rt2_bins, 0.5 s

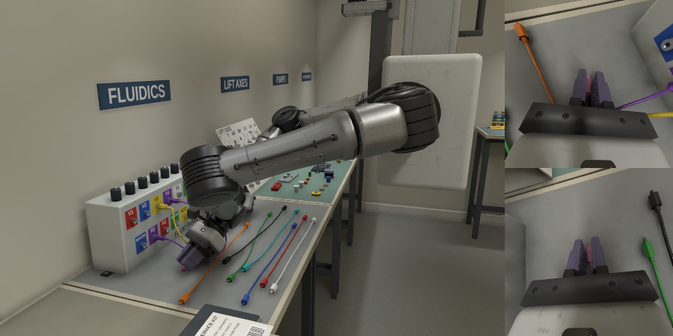R 534 -199 22, -4 -82 -57, -100 5 0, 13. L 533 227 24, 40 71 -58, 87 -49 0, 13. Base. Camera 52 976 494, 35 -90 -25, -93 -36 -2

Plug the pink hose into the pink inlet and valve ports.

0 128 128 128 128 128 128 255 128 128 127 128 128 128 179 128 128 128
